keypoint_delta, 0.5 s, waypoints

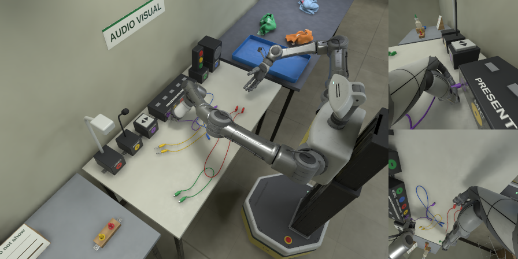R 319 1050 1178, -78 8 -62, 7 100 5, 104, tips 9 -10 133, 25 112 135, 6 113 135, -11 113 131. L -133 1169 995, -41 87 27, 54 0 84, 0, tips 18 -39 121, 19 -60 123, 7 -49 67, -11 -47 60. Base. Camera 1206, 0 79 61, 100 0 0

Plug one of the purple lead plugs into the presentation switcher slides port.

R500500500500500500499500501t500500500i500500500m500500500r500500500 L494501504502500503497500496t502470484i506526482m500500500r500500500 B500500500
